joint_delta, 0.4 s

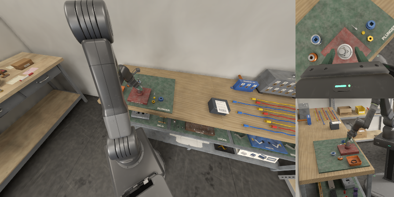R joints 14 37 110 -56 34 -63, 470 -248 128, 6 -50 -87, -99 -12 0, 65. Torso joints 532. Base. Camera -101 -36 708, 56 -29 -77, -46 -89 0

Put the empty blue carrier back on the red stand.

R488434466606570380497 B500500500
